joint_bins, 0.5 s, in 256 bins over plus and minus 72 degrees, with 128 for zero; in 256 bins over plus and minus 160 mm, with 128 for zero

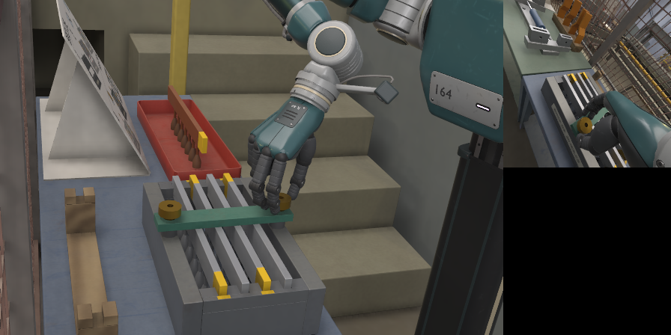R joints 116 36 -123 137 -128 65 -80, 420 -30 122, 0 -1 -100, 98 22 0, 35, tips 15 22 124, 24 72 125, 6 72 125, -10 40 66, -22 39 60. Torso joints 663. Base. Camera 968 573 549, -57 -70 -43, -80 59 10

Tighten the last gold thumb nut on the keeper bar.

135 137 117 123 134 93 81 94 128 128 128 128 128 128 128 128 128 128 128 128 128 128 128 128 128 128 128
